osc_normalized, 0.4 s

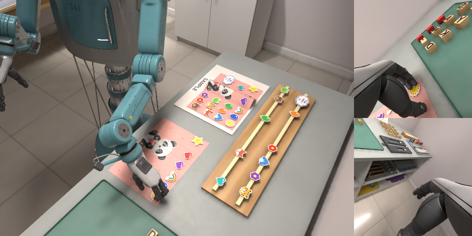R 456 -122 171, 0 0 -100, 100 0 0, 96, tips 15 -12 123, 21 106 124, 4 106 125. L 561 396 19, 1 1 -100, -22 -97 -1, 42, tips 15 -18 125, 21 -75 125, 4 -75 125. Base. Camera 915 604 781, -65 -22 -73, -32 95 0

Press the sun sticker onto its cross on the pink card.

[0.000, 0.000, 0.000, 0.000, 0.000, 0.000, -1.00, 0.000, 0.000, 0.000, 0.000, 0.000, 0.000, 0.000, 0.000, 0.000, -0.028, 0.053, 0.183, 0.011, -0.005, 0.045, 0.53, 0.005, -0.113, -0.020, -0.001, 0.066, -0.014, -0.001, 0.032, -0.007, 0.000, 0.000, 0.000]
